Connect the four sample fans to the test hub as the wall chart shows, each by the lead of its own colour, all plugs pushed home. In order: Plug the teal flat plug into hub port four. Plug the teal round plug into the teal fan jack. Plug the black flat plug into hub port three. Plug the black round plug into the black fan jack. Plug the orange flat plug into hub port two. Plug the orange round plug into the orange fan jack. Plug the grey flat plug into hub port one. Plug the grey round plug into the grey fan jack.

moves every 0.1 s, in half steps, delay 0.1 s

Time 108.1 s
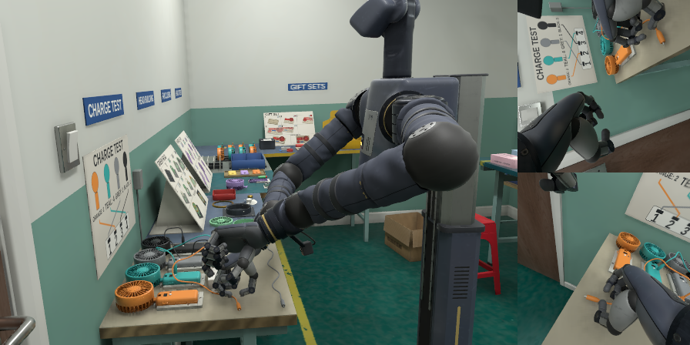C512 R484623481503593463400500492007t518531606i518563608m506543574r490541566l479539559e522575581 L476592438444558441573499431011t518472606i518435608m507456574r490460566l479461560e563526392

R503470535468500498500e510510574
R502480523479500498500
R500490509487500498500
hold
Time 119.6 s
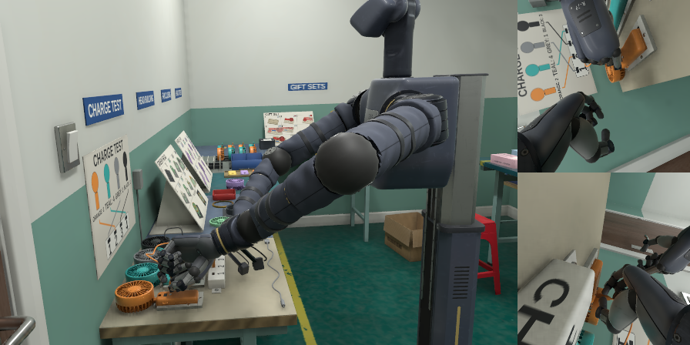C512 R442620486411545490508494400000t518537606i519555609m506545563r490543556l478542551e513562578 L450600450439549438571499430011t518472606i518435608m507456574r490460566l479461560e534530407

R504520500
R504518500
R506518501
hold
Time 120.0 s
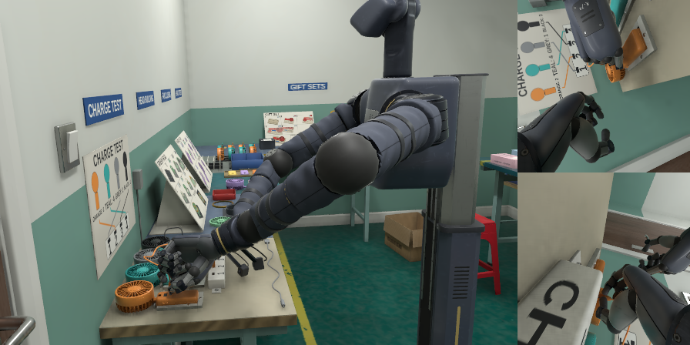C512 R441620486411545490508494400000t518537606i518555609m506545563r490543556l478542551e514563578 L450600450439549438571499430011t518472606i518435608m507456574r490460566l479461560e534530407

R506518501
hold
hold
R506516501
R504510500t503510494i502490494
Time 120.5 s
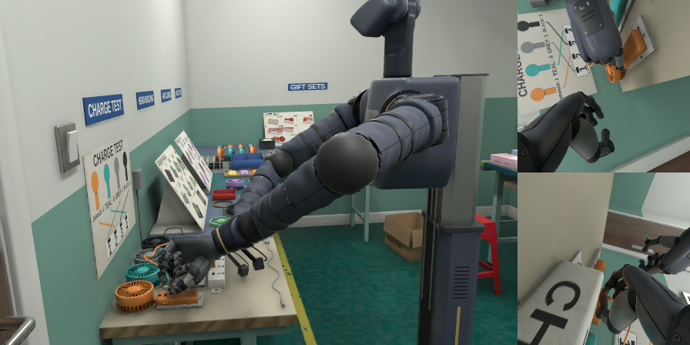C512 R441621486411545490508494400000t517537606i518555609m506545563r490543556l478542551e514563578 L450600450439549438571499430011t518472606i518435608m507456574r490460566l479461560e534530407

R502502501t500499500i500499500
R500500500500500500500t500498500i500502500
R500498500t500497500i500503500
Rt500496500i499504500
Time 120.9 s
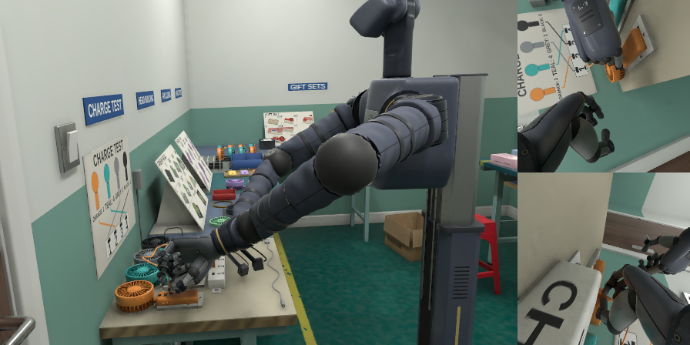C512 R442620486411545490508494400001t517535606i518557609m506545563r490543556l478542551e513562578 L450601449439550438571499430011t518472606i518435608m507456574r490460566l479461560e534530407

Rt500494500i499507499m500499503r500498502l501499502
Rt500497500i499505499m500498507r500499504l500499502
Ri500503499m500498507r500497504l501498505
R506494501m500499507r500499506l501497504
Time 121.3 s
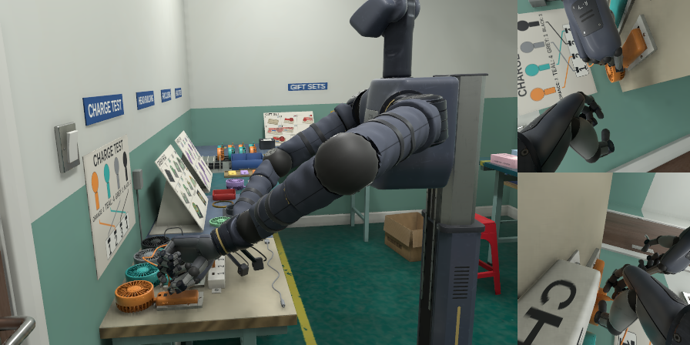C512 R441620486411545490508494400007t517531606i518563608m506543568r490541559l478541553e513562579 L450600449439550438571499430011t518472606i518435608m507456574r490460566l479461560e534530407

R513486502m500500505l501498505
R522472506r500500504l500499504 L500500500
R529456510m500500502 L501500503
R531440522r500500502 L508498515505498498500
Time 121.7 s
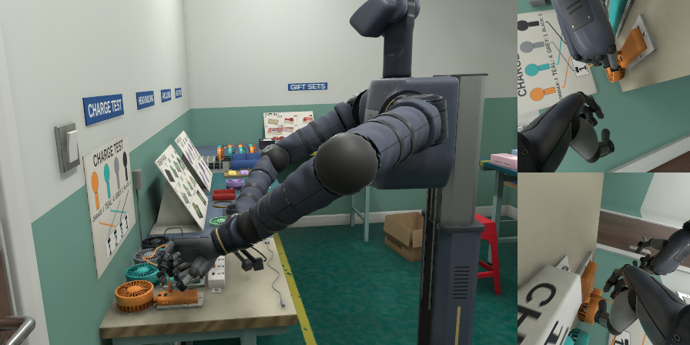C512 R446614487411545490508494400007t517531606i518563608m506543573r490540564l478539559e510557584 L449601449439550438571499430011t518472606i518435608m507456574r490460566l479461560e534530407

R532428536501502498500m500500501 L518498536512494497500
R526432555501506498500 L532496562521490493500
R519444574501510498500l501500500e492446572 L543496586530486488500e473506523
R514464594499516497500e502460577 L548494597535484488500e468508529
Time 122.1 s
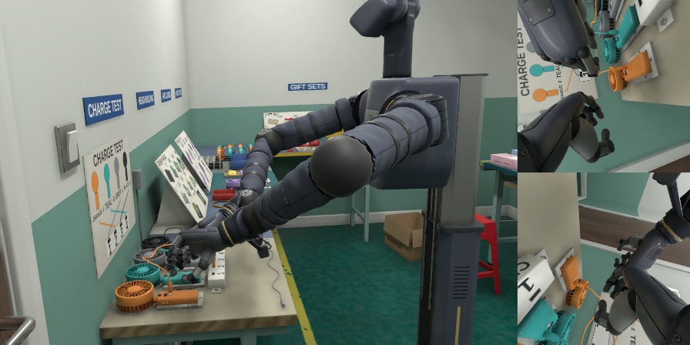C512 R452600499411546494504494400007t517531606i518563608m506543574r490540566l478539559e507545598 L456600462447562443576506436011t518472606i518435608m507456574r490460566l479461560e530532410

R513482606500520496500e513476582 L550494602537484487500e468514533
R510494612501520494500e521484584 L552496603540482486500e466520537
R509496614500522496500e525486581 L553496602540482486500e468524542
R509494614500522496500 L551496601538484485500e470530543
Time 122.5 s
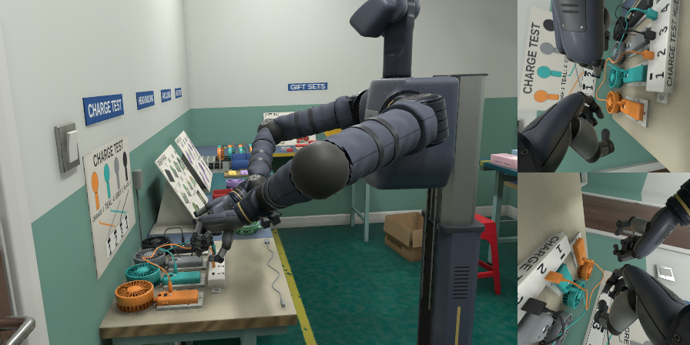C512 R454598520413549505491494401007t517531606i518563608m506543574r490540566l479539559e510541611 L467600483459580456584515448011t518472606i518435608m507456574r490460566l479461560e525534416

R509494614502522496500 L551496601537484487500e470532548
R508496615502522496500 L553498602537484487500e470536557
R508496615500522496500 L552498603538484485500e475542557
R509494614501522494500 L552498603540484486500e478544558
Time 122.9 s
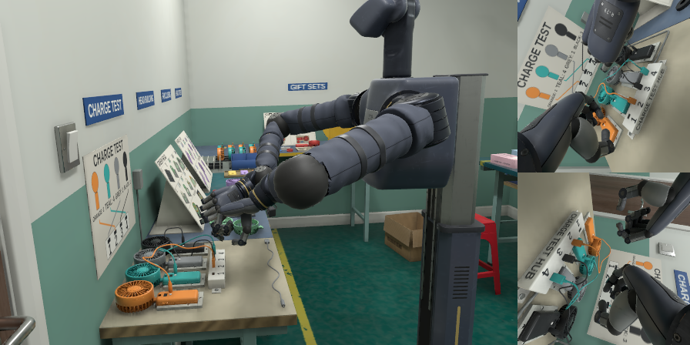C512 R457596549417552521472495404007t517531606i518563608m506543574r490540566l479539559e520537633 L480600509474595481592518466011t518472606i518435608m507456574r490460566l479461560e517544429

R509494614503522495500 L551498601539482488500e483548563
R507494613502522496500 L552498599537482487500e488552565
R510496612500522496500 L552500599537484487500e494554566
R510496612500522496500 L554500600539484488500e500554569
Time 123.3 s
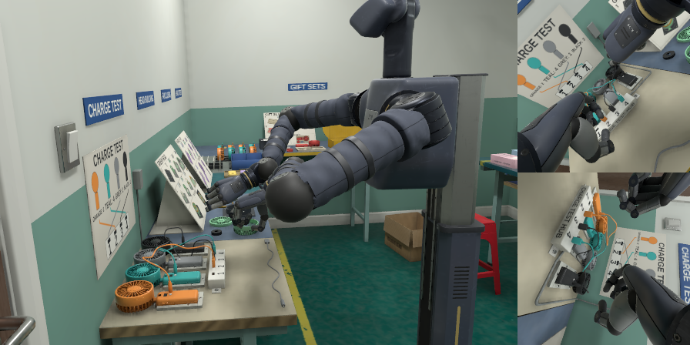C512 R459595575424555535457497410007t517531606i518563608m506543574r490540566l479539559e533533647 L492600532485599507597516484011t518472606i518435608m507456574r490460566l479461560e514555444

R507494613502522496500 L554500600540484486500e506556570
R507494608503522495500 L547508594537484487500e514556567
R508496597501520494500 L540518586535486488500e521556562
R506496574499514497500 L527534571531488491500e527552544
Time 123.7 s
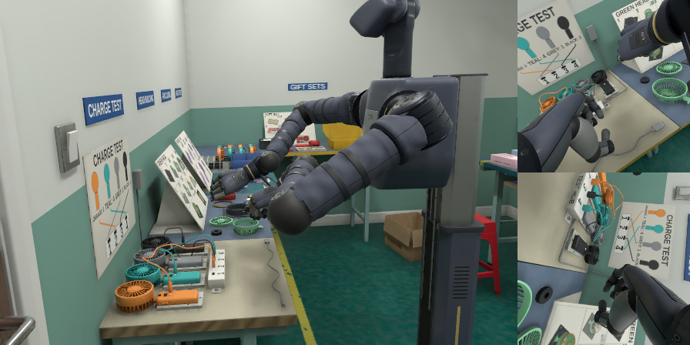C512 R462594599432557546443499418007t517531606i518563608m506543574r490540566l479539559e546529657 L503601554492594533600508499011t518472606i518435608m507456574r490460566l479461560e517567459

R505498549501510498500 L512550557529488492500e531548528
R502498523 L502562546524490492500e531544518
L498564537519492494500e531538513
L497550525515494496500e525528508
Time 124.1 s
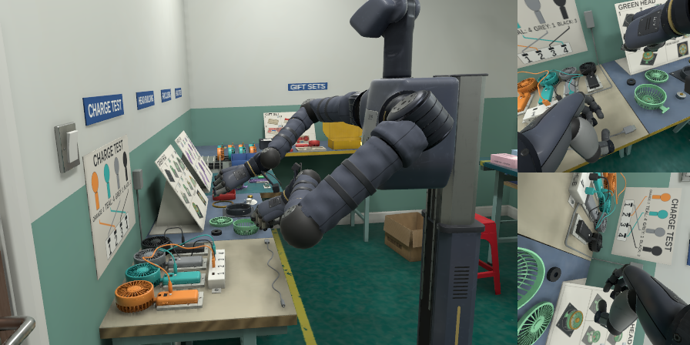C512 R462594606435558549440500420007t517531606i518563608m506543574r490540566l479539559e550528659 L505612565495588547600502508011t518472606i518435608m507456574r490460566l479461560e522575463

L499532515510496498500
L499516506
L499504502
hold
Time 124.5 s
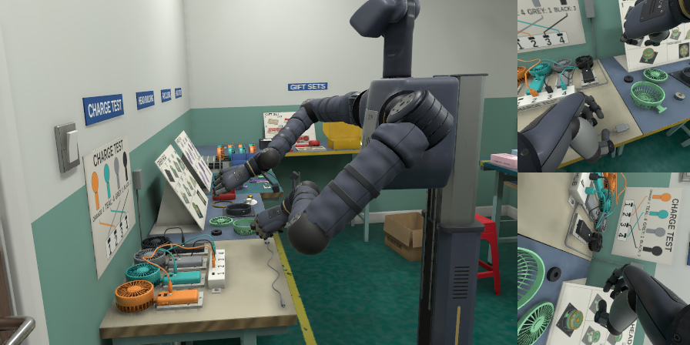C512 R462594606435557549439500420007t517531606i518563608m506543574r490540566l479539559e550528659 L504618568494585552599500510011t518472606i518435608m507456574r490460566l479461560e526580465

hold
R500500500
L500500500
L499506506
L499514515503502499500
L498524526503504499500
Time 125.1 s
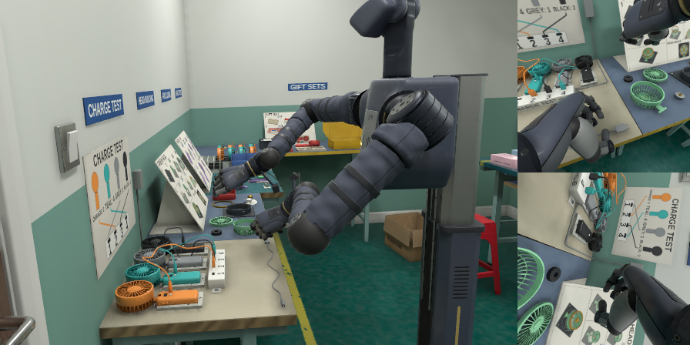C512 R462594606435557549439500420007t517531606i518563608m506543574r490540566l479539559e550528659 L504619570495585553600500510011t518472606i518435608m507456574r490460566l479461560e527580466

L499532535500504500500
L498534532500504500500e504506529
L499532524e503504521
L498526513
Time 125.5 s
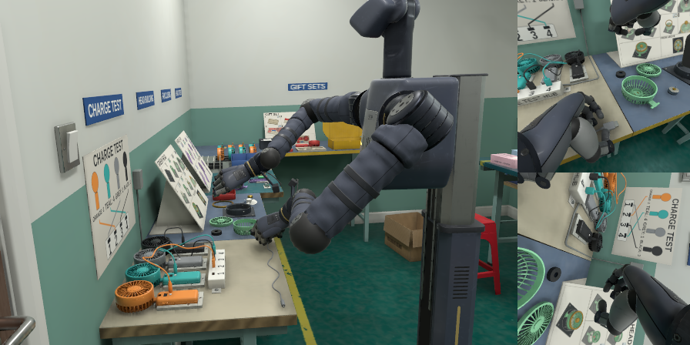C512 R462594606435558549439500420007t517531606i518563608m506543574r490540566l479539559e550528659 L504627577497584553600499507011t518472606i518435608m507456574r490460566l479461560e528582472

L500522504
L500516500
L500510500
L500504500
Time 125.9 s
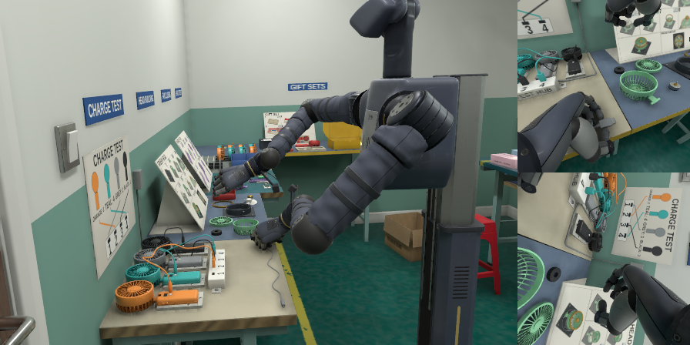C512 R462594606435557549440500420007t517531606i518563608m506543574r490540566l479539559e550528659 L504630578497584554600500507011t518472606i518435607m507456574r490460566l479461560e529583473

hold
hold
Lt500495500i500505500
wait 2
Li501505500
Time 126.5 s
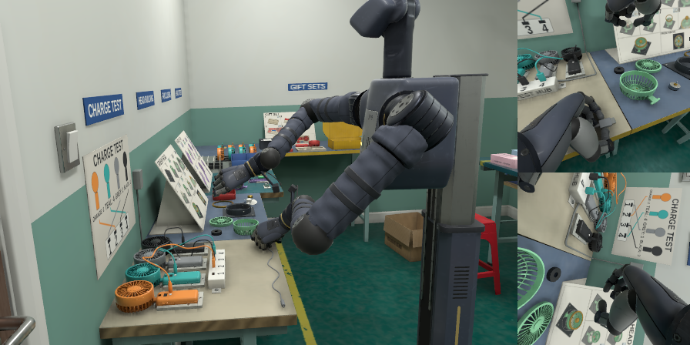C512 R462594606435557549439500420007t517531606i518563608m506543574r490540566l479539559e550528659 L504630578496584554600500507006t518468606i518438607m507456574r490460566l479461560e529583473

Lt500500499i501503499
Lt501492496i502510495m500500497r500500498l500500498
Lt502484491i503516490r500500497l501500497
Lt502481490i503517489m500500497
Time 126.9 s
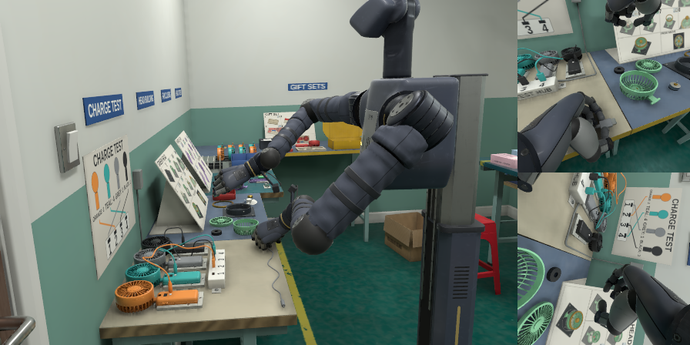C512 R462594606435557549439500420007t517531606i518563608m506543574r490540566l479539559e550528659 L504630577496584553600500507004t518468606i519441607m507456573r490460565l478461559e529583473

L501498498t502479488i504519488m500500497r500500497l501499497
L501490498499502502500i504520488m500500497r500500497
L496470494496504507500t501483491i503517490m500500497l501500498
L493446488492506516500t500488494i503513493m500500497r500500497l500500498e478478491
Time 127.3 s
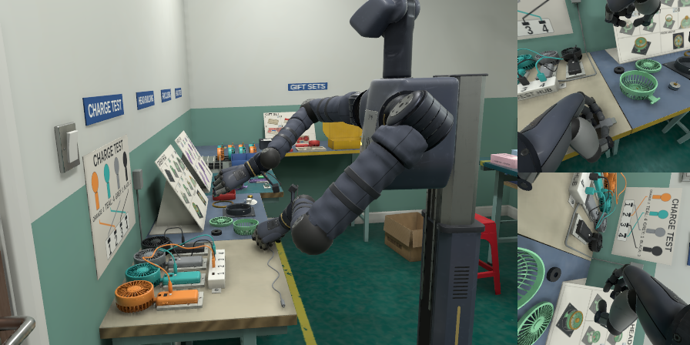C512 R462594606435557549440500420007t517531606i518563608m506543574r490540566l479539559e550528659 L504629577496585553600500507004t519467606i518440608m507456570r490460562l479460556e529583473

L488432474486510529500t500491495i502510495m500500497l500500498e468466484
L483428463482514538500t500490494i502511494m500500497r500499497l500500498e463460475
L477436451477516542500t500487493i500513492m500500497r500499497l500499498e464456465
L473450442475516546500t501485492i502514491m500500497e470456456
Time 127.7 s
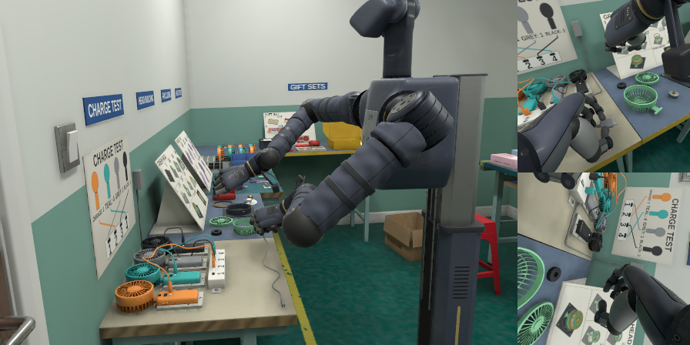C512 R462594606435557549439500420007t517531606i518563608m506543574r490540566l479539559e550528659 L500614570480587544597524496004t518467606i520441608m507456566r490459558l479460553e520574467

R501500494 L468460438475518546500t502483490i503516489m500499498r500499498e474456449
R502502483500496500500 L468466438476518544500t502481489i504518488m500499498l500499499e478456445
R503504466501492503500 L469466436476518544500t502479487i504520486r499499499e481454444
R505506449501490503500 L469466436475518546500t502481489i504518488r499498499l500499499e486452442
